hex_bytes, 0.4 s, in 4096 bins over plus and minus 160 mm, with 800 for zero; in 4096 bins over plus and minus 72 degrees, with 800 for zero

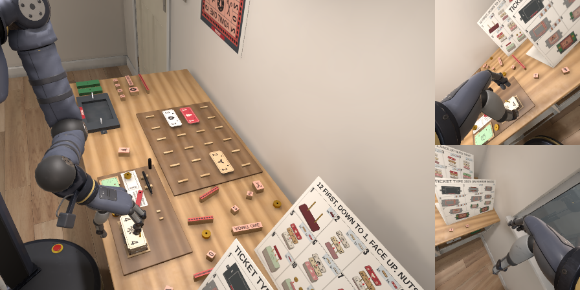R -239 416 198, 0 100 0, 85 0 -52, 96, tips 15 -12 123, 21 106 124, 4 106 125, -13 107 122, -28 104 102. L -166 698 499, 1 100 0, -96 1 -27, 60, tips 15 -9 125, 24 -84 125, 7 -84 125, -10 -41 66, -21 -39 60. Base. Camera 882, 6 64 77, 100 -10 0

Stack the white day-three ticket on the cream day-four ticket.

8048007FF8008008000008008008008008008008008008008008008008008008007FB7FF800800800800616800800800800800800800800800800800800800800800800800968
